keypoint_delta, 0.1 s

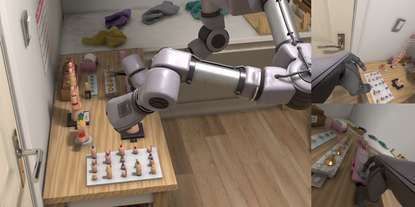R -126 946 1878, -2 98 17, 12 -17 98, 25, tips 15 18 108, 23 74 109, 5 43 74, -11 40 66, -27 37 59. L -101 639 1139, 8 69 72, 99 -16 4, 24, tips 15 -20 125, 23 -73 125, 5 -43 74, -11 -40 66, -27 -38 59. Base. Camera 949, -2 47 88, 100 5 0

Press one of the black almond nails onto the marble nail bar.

R500498502t500500500i500500500m500500500r500500500l500500499 L500500500496501500505499500t500500500i500500500m500500499r500500500l500500500 B500500500
